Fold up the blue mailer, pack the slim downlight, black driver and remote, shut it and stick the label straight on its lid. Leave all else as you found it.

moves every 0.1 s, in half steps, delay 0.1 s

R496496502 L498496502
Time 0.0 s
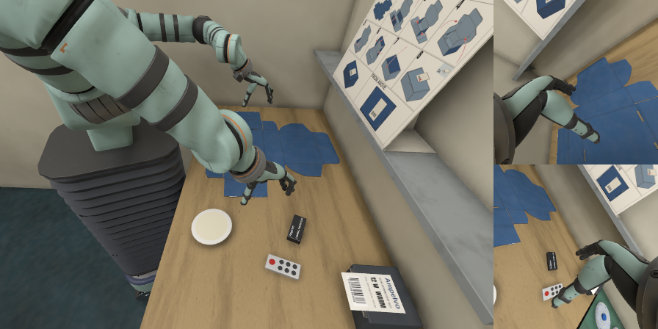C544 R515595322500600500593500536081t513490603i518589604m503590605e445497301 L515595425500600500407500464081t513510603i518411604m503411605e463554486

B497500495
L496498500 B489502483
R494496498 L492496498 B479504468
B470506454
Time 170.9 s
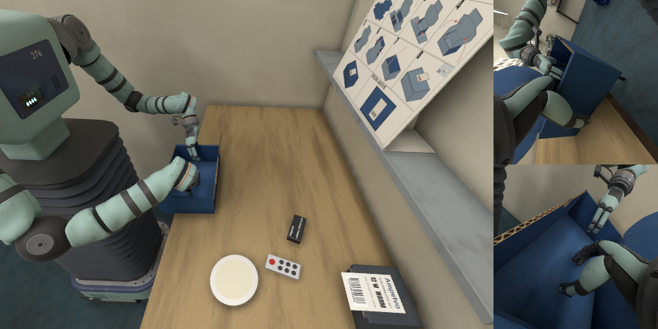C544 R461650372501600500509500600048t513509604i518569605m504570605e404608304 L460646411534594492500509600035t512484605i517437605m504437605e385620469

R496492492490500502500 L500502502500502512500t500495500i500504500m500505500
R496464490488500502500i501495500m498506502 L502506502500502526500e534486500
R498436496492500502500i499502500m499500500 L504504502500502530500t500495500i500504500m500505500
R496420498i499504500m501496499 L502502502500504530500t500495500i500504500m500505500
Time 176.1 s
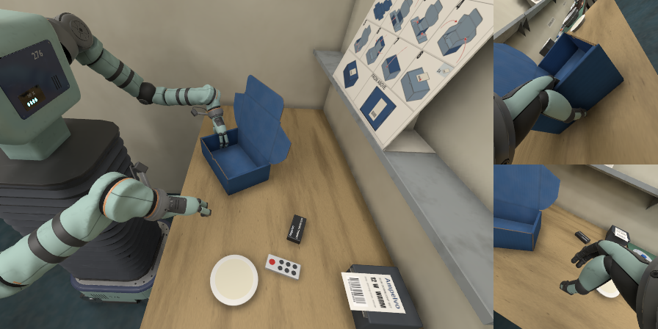C544 R471622330501591541600501497040t513513604i518565605m503566605e385604278 L480648433504600493448509585010t512471605i520450605m502448606e398613474

L500426498t500504500i499496501m501498500
L498416494498498500500t500508500i499492501m501494500e520480514
L496422488498494502500t500511500i498489500m501491499e518484508
L494444466498484504500i499490500m501491499
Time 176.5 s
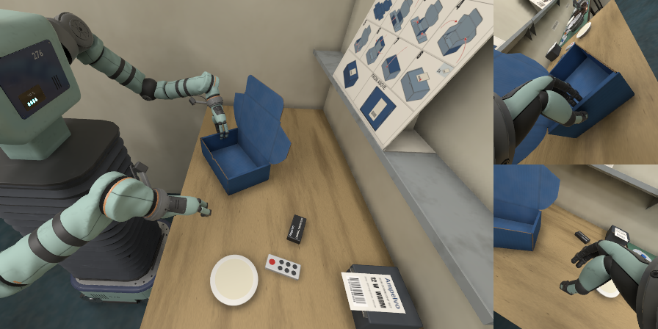C544 R471622331501591541600501497040t513513604i518565605m503566605e385604278 L480633432504600492447509584023t512478604i519442605m503443606e400610477

L492468442496474506500i499495500
L490482430496468506500m500497500
L488488426496466506500
L488488426496464506500e502520446
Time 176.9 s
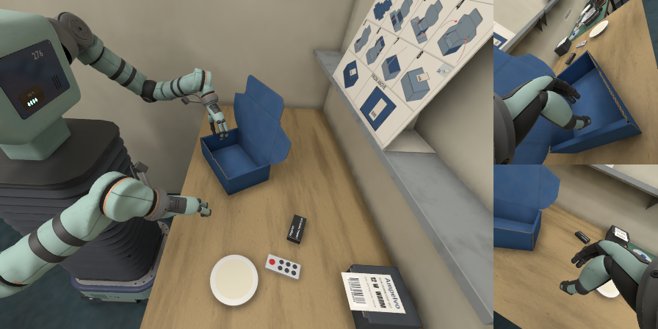C544 R471622331501591541600501497040t513513604i518565605m503566605e385604278 L479627419502600491430508571038t512486604i518435605m503435605e402610474

L488488426496464504500e502520438
L488486426494464504500e504516436
L486488426494464506500
L486488426496464506500e508506436
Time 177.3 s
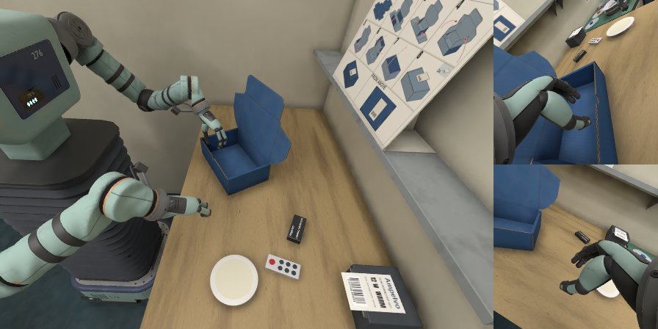C544 R471622331501591541600501497040t513513604i518565605m503566605e385604278 L476625402500599487413506549039t512486604i518435605m503435605e403614461

L488488426496464506500e518496448
L488488426496464506500e528486458
L488488428496466506500e530482460
L488488434496468504500e530478460
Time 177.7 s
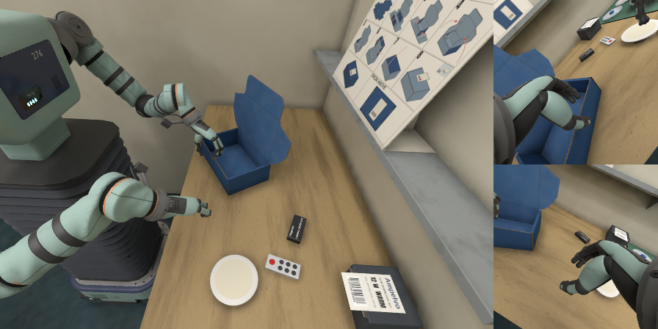C544 R471622330501591541600501497040t513513604i518565605m503566605e385604278 L474623385499599485403503523039t512486604i518435605m503435605e407614449

L488490440496470504500e528476462
L492492462496480504500e522482476
L496494484498490502500e514488492
hold
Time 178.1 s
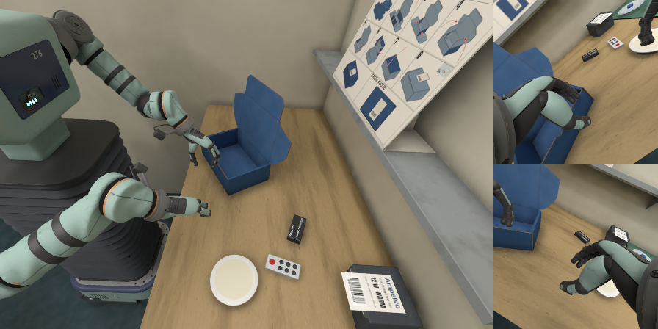C544 R471622330501591541600501497040t513513604i518565605m503566605e385604278 L472622374499598482400500504039t512486604i518435605m503435605e412609441

L498496502
hold
hold
hold
hold
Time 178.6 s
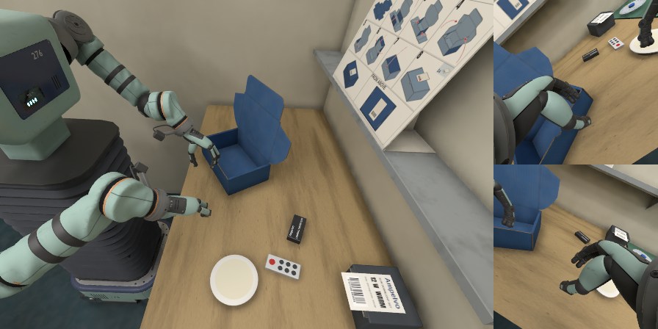C544 R471622330501591541600501497040t513513604i518565605m503566605e385604278 L472621373499598482400500503039t512486604i518435605m503435605e413609441

hold
R498496504
L500498504
hold
L498496502
hold
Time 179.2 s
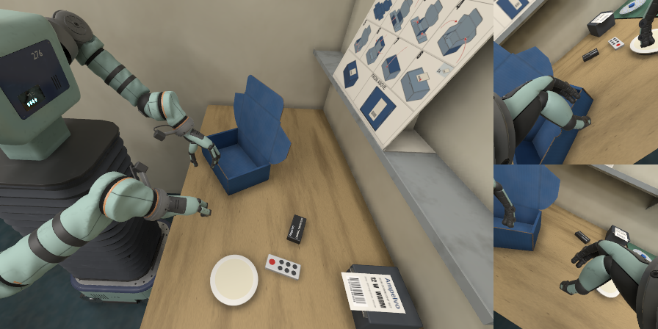C544 R471622331501591541600501497040t513513604i518565605m503566605e385604278 L472622374499598482400500503039t512486604i518435605m503435605e413609441

B501497500
B506489500
B512478501
B518467501
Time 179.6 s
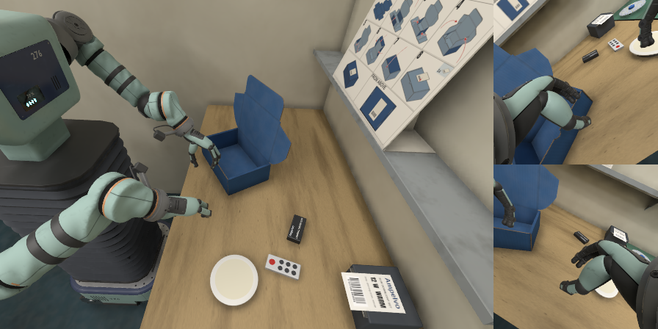C544 R472621329501591540600500497040t513513604i518565605m503566605e386604275 L473621372500598482400500503039t512486604i518435605m503435605e414609439

B522457501
B526451502
B528448502
B528447502
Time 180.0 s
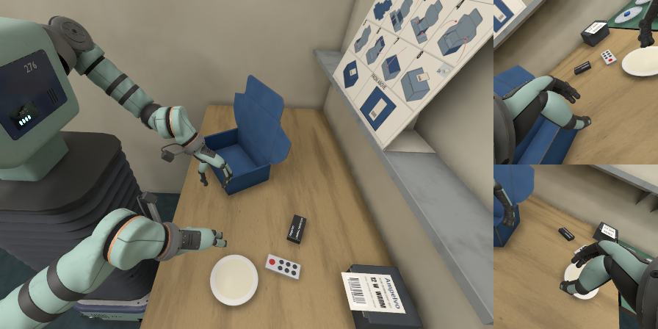C544 R483622308500591541600501498040t513513604i518565605m503566605e396604257 L484621350499598482400500503039t512486604i518435605m503435605e423608420

B526449502
B524455501
B520462501
B515471501
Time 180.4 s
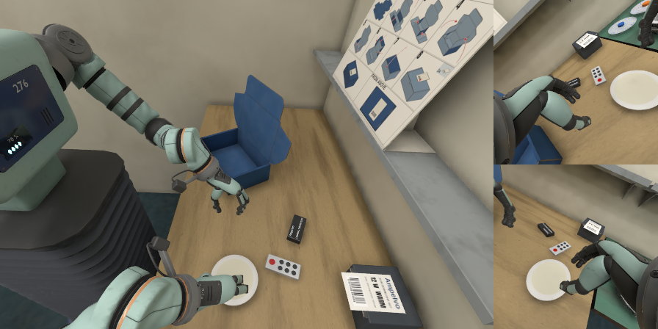C544 R494622286500591541600501498040t513513604i518565605m503566605e408604235 L495622329499598483400500502039t512486604i518435605m503435605e434609398

R496494508 B509483501
hold
hold
hold
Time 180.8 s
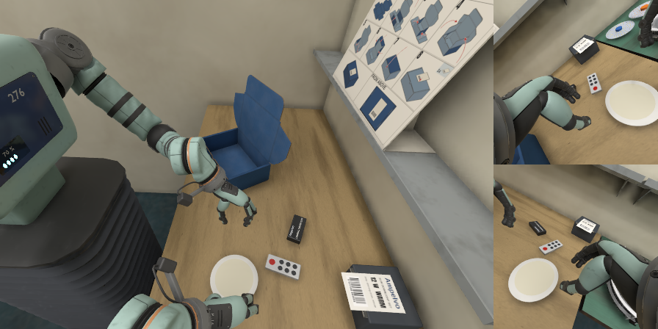C544 R497622280500591541600501499040t513513604i518565605m503566605e412604227 L498622323499598483400500502039t512486604i518435605m503435605e438609390

hold
hold
hold
hold
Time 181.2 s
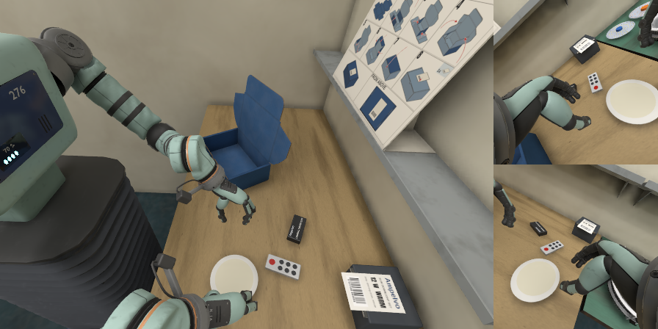C544 R497622281500591541600501499040t513513604i518565605m503566605e412604227 L498621324499598482400500502039t512486604i518435605m503435605e438608390

hold
R496512490 L496514490e510492502
R498532476 L498534474e520484506
R500546482 L500546478e522480516
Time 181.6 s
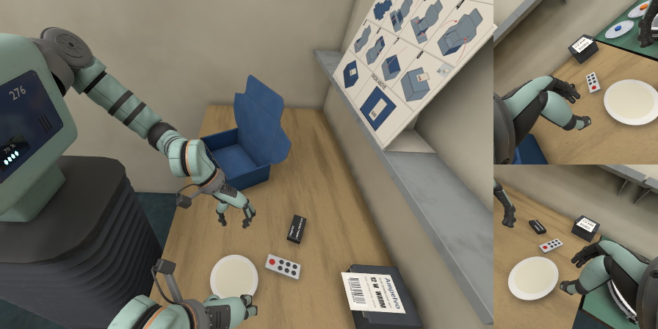C544 R496624279500591541600501499040t513513604i518565605m503566605e411604227 L498624322500598482400500502039t512486604i518435605m503435605e439608390

R500552496 L500550490e514488518
R498548504 L498550498e502498512
R498542508 L498544500
R498528504 L498526502
